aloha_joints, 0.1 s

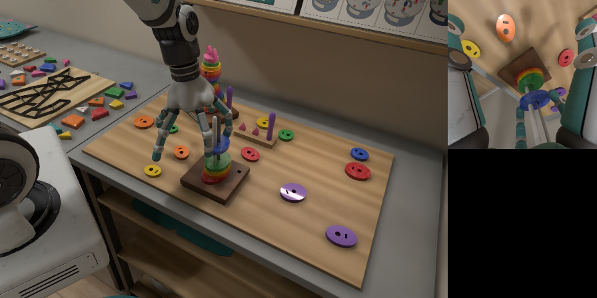R joints -20 6 131 -17 43 97, 437 83 123, 8 -19 -98, 43 -88 20, 143, tips 0 -118 127, 110 -36 131, 39 45 148, -40 46 148, -109 -36 131. Torso joints 677. Base. Camera 157 -409 570, 44 62 -65, 83 -56 3
[-0.347, 0.104, 2.293, -0.302, 0.751, 1.686, 0.91, 0.000, -0.118, 0.127, 0.110, -0.036, 0.131, 0.039, 0.045, 0.148, -0.040, 0.046, 0.148, -0.109, -0.036, 0.131, 0.677, 0.000, 0.000, 0.000]

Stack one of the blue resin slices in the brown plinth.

[-0.348, 0.156, 2.311, -0.327, 0.681, 1.719, 0.81, 0.000, -0.118, 0.127, 0.111, -0.036, 0.129, 0.024, 0.041, 0.147, -0.025, 0.042, 0.147, -0.111, -0.036, 0.129, 0.677, 0.000, 0.000, 0.000]
